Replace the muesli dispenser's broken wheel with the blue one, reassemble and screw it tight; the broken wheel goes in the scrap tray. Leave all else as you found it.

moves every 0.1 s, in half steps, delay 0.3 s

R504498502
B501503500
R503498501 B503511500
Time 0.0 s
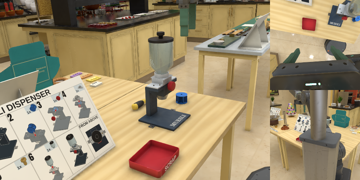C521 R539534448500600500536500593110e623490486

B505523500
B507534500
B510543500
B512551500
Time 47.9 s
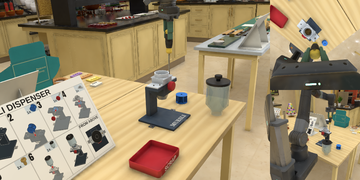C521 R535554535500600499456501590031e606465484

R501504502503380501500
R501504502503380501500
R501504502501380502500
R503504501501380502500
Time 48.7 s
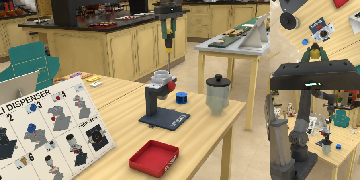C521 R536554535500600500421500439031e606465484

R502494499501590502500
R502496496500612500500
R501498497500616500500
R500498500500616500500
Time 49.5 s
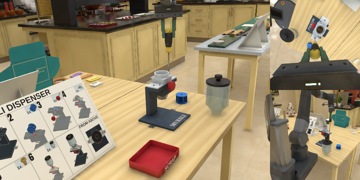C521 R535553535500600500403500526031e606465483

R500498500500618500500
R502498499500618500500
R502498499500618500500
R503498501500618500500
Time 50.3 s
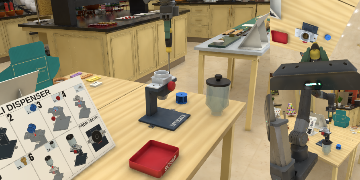C521 R535553536500600500546500589031e606465484

R502498499498618501500
R502500499500618500500
R503498498500618500500
R504498499501616502500
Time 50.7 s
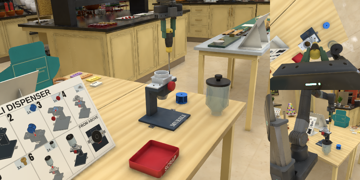C521 R535553536500600500598500519031e606465484

R504498499501606502500
R503504498500566500500
R502510499500524500500
R502508499
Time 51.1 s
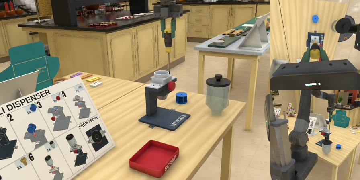C521 R536553536500600500578501437031e606465483

hold
hold
R500504500500466500500
R500504500500430500500
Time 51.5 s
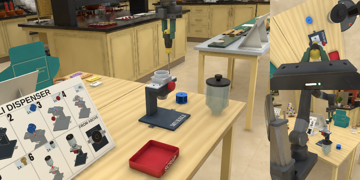C521 R536554536500600500564500423031e606465484

R500504500500404500500
R500504500500388500500
R500504500502382499500
R502504499503380501500
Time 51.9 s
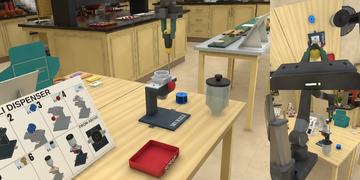C521 R535554536500600500586500448031e606465484

R502504499503380501500
R500504500502380499500
R500504500502380499500
R502504499502380499500
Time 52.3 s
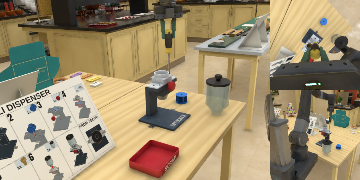C521 R535554536499600500594501533031e606465484

R502504499503380501500
R502504499503378501500
R503504501503378501500
R503504501503380501500
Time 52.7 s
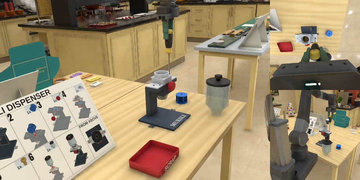C521 R535554535500600499534501594031e606465484

R503504501503380501500
R503504501503380501500
R503504501503380501500
R503504501503380501500
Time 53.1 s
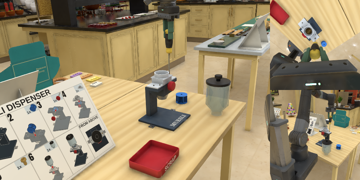C521 R535554535500600499448501585031e606465484

R501504502503380501500
R501504502503382501500
R501504502501396502500
R503504501502416503500
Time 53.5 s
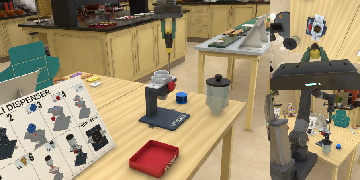C521 R536554535500600499401500513031e606465484

R502504499501450502500
R500504500
R500504500501496502500
hold
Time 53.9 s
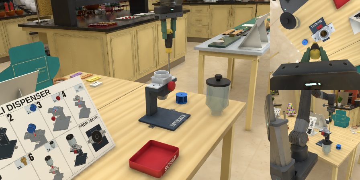C521 R536554535500600500416500446031e606465484

hold
R500488500
R499472503503500501500
R494470516508508497500
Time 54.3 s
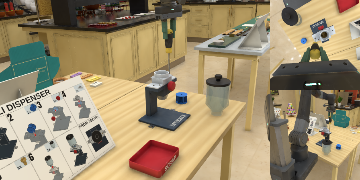C521 R536554535500600500417500444031e606465484

R488482532513522494500
R476506553522538490500
R464528568531552489500
R459560564537556490500
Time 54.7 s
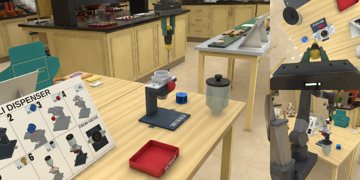C521 R535550538502600503415503448031e605465484

R458584553536554492500
R458600538534548496500
R460608530532544500500
R463612528531540503500
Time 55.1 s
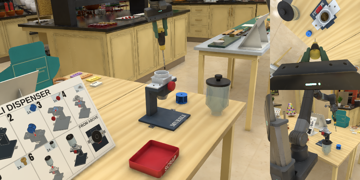C521 R527559551515596523403518486031e588475489

R463612530531540506500
R460608534532540507500
R459600540532538507500
R464582539529532507500
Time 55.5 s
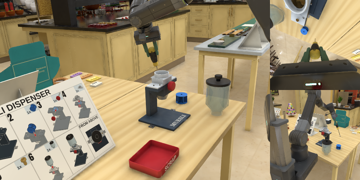C521 R518582559525589538404517523031e571490494

R472564534524526508500
R477550513516516506500
R480544489509506503500
R477546470503502501500
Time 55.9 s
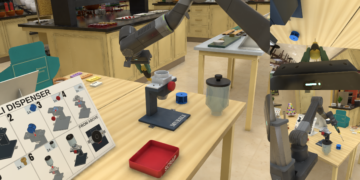C521 R509602567532581549414504550031e557510499

R474552462
R476566461
R482570466
R485572471
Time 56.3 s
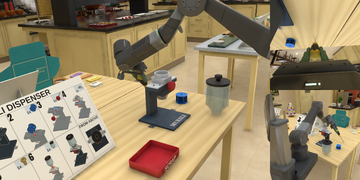C521 R504612564534578553416499555032e551519496

R487570477
R492564484
R495552489
R498538494
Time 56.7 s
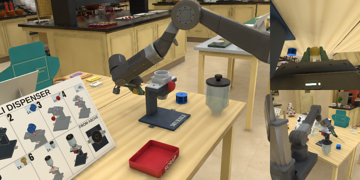C521 R499627557534578553416500555032e546530493

R501530497498500501521
R502516499
hold
hold
